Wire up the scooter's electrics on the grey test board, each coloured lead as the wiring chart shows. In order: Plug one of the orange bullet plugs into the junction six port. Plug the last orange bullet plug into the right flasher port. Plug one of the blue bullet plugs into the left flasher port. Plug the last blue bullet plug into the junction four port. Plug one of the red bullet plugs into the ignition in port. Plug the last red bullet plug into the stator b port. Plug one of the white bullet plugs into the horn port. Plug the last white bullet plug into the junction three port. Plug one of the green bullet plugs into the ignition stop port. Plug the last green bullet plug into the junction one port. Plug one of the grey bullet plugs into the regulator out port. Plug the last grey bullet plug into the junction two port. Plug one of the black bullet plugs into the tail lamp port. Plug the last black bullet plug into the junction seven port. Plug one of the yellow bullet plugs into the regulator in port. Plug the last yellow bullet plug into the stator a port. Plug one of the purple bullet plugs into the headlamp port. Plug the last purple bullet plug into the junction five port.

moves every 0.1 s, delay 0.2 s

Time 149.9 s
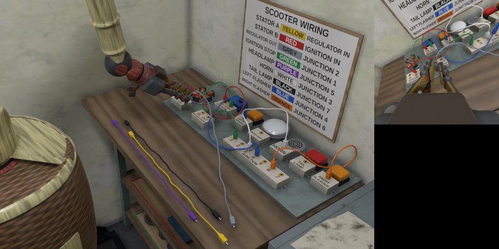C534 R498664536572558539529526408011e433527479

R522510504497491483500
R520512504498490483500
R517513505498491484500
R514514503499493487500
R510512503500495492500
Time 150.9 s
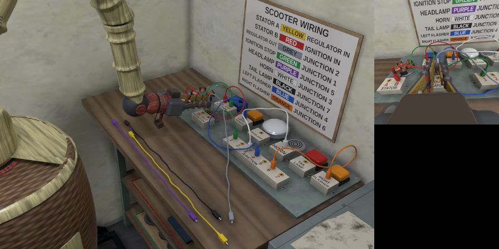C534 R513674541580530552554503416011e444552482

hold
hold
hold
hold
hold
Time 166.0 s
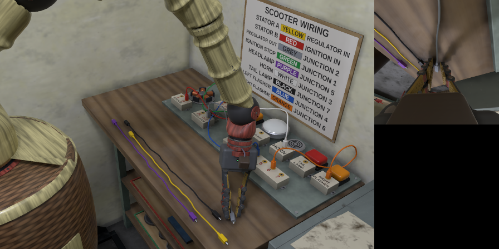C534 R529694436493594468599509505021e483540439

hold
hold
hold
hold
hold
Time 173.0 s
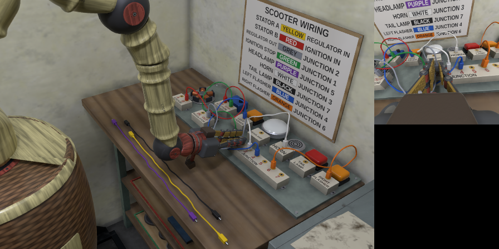C534 R540683501579529553554507416018e464562451

hold
R497500498
R485493489498500503500
R473485481496499506500
R471480479491496507500
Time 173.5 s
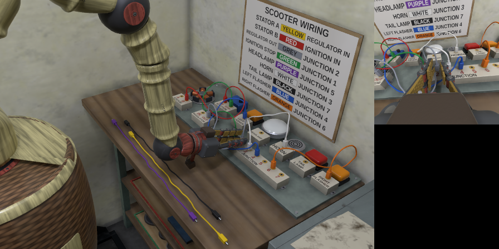C534 R538683500579531553554507416020e463560450

R477480481488492507500
R482481483486489508500
R484482483485488508500
R485482484485487507500
R485483483485487506500
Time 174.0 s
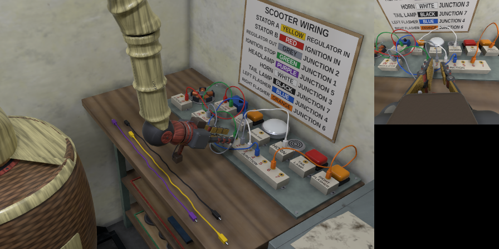C534 R526673490566551554564498424021e460536441

R486483481484487505500
R486485481484487504500
R487487482483488504500
R488489483483488503500
R489491483483488502500
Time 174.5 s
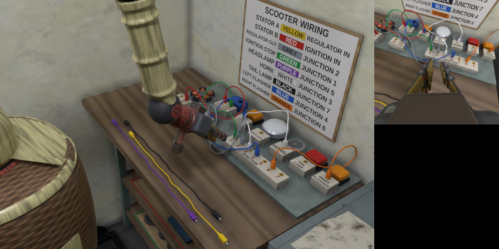C534 R520666481549571550580485442021e455518433

R490494482483488501500
R491496483482489501500
R491498483482489501500
R492500484483488501500
R493502484483488500500
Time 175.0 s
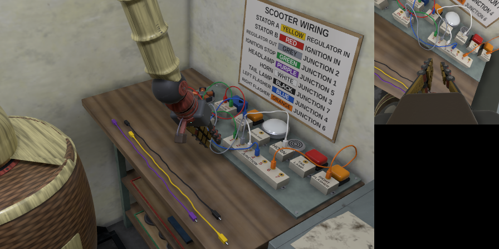C534 R515663473539585536590473466021e451509431

R493504485483488500500
R493504486483489500500
R494506486483489500500
R495507486483488500500
R495508486483487501500
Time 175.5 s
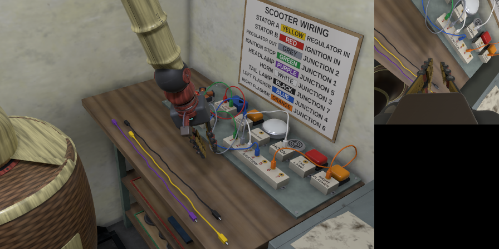C534 R512666465533593517594468495021e446509431

R496508486483488501500
R497509487484488502500
R497510488485487502500
R497512487485487503500
R497512487485488505500
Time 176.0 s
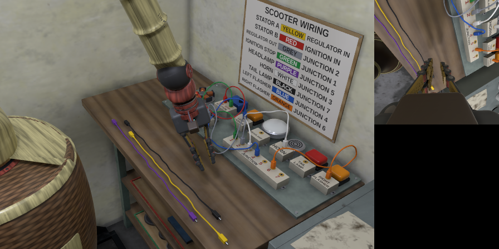C534 R510672458528596496593473526021e447514435

R498512488485488506500
R498514488485488508500
R499515487486489509500
R499515487488490511500
R499514488491493509500
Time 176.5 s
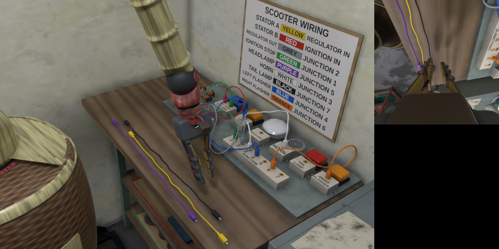C534 R510679452519595476586495550021e456520443

R499512490495497507500
R499506493498499503500
hold
R498498500
R498498501500500500500
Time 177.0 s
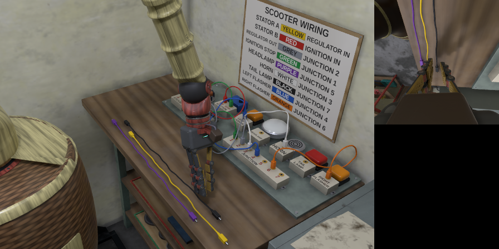C534 R510685448511594469583508556021e462525445

hold
R499499500
R500501497
R508509484499501499500
R516518472499502499500
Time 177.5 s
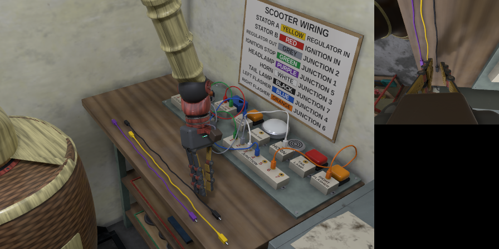C534 R510685448511594469583509556021e463526445

R514521474
R508517484
R502511493
R499507498
R498503500
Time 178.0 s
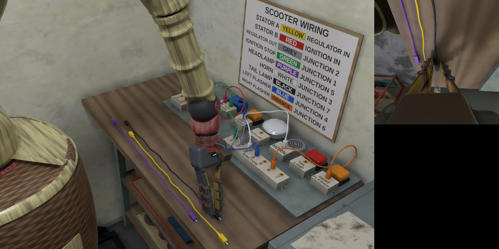C534 R516694438510594468584509554021e469534441

hold
R499503500500500500479
hold
hold
hold
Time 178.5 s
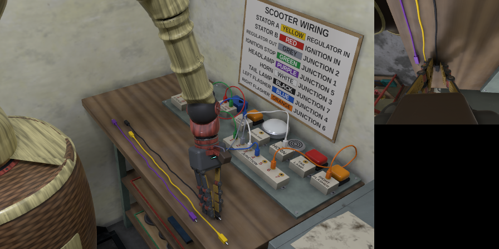C534 R516694438510594468584509554021e470534441

hold
hold
hold
hold
hold
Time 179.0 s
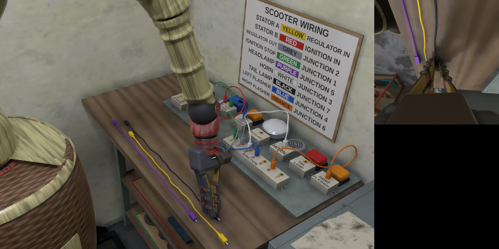C534 R515695438510594467583510554011e470535442

hold
R503491503503502496500
R505481504505504494500
R505473503507508493500
R505471503510511493500
R508471504512513492500
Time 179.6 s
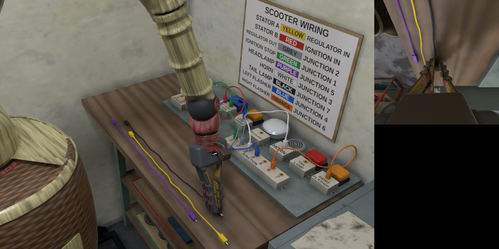C534 R517689439514595472587501550011e466529439

R511473506513513492500
R513475508513513492500
R515476509513512491500
R517476510513512491500
R518476511513511492500
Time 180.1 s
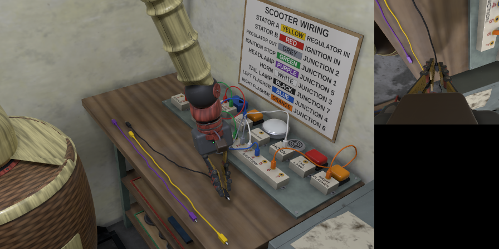C534 R524676442524596490594479526011e460518431

R520477511514511492500
R521478512514511492500
R522479513515511492500
R523480514515511492500
R525482515515511492500
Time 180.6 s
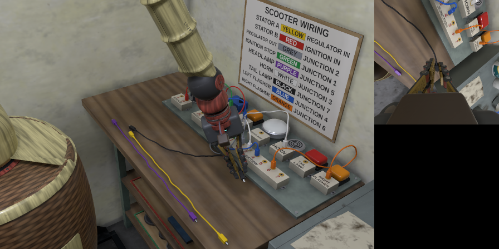C534 R535665449538592507593462500011e456513425

R525483516515510492500
R526483516516509493500
R527485516517509493500
R528488517517509494500
R528490517517509494500
